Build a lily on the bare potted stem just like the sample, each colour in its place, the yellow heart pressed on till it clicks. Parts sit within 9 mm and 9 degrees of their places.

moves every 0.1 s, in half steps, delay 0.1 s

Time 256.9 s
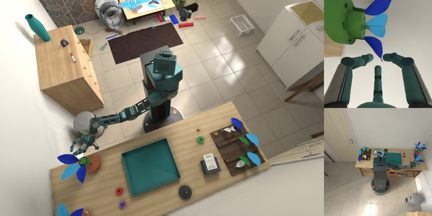C566 R348806297435498424472408526028t500478652i520511652m480511653e439811368

R588476481504494487500
R602476468505494483500
R610484457504496477500
R611498447503498471500
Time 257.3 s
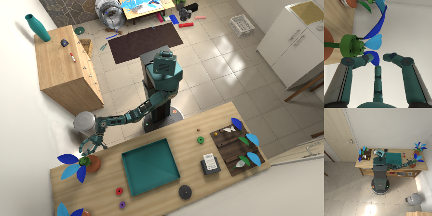C566 R369802291438508422460411522028t500478652i520511652m480511653e446819364

R609512439500498465500
R609522437500496464500
R609528437500496462500
R608532441502498461500
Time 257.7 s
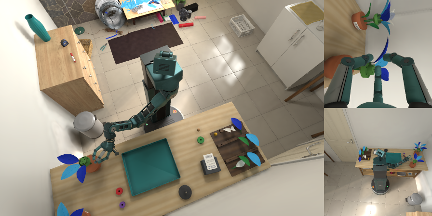C566 R393807278443525422438425521028t500478652i520511652m480511653e454823356

R606536443503498461500
R607538447506496462500
R607538451508496462500
R606536458508496464500
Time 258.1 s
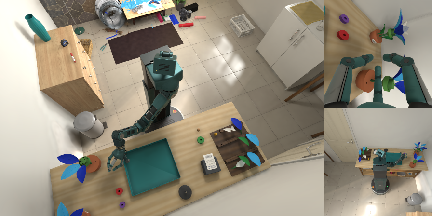C566 R416815267454543422419444518028t500478652i520511652m480511653e463825349

R607536463510496466500
R612536467512496465500
R614532468513496469500
R617528470513496471500
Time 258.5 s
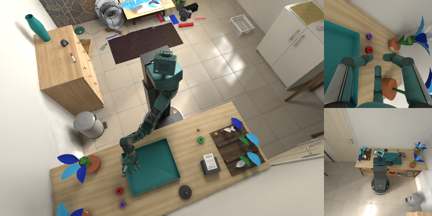C566 R441823259468559426407465512028t500478652i520511652m480511653e471827344

R619524474516494475500
R620522480516492477500
R621520483517492479500
R622518487517494481500
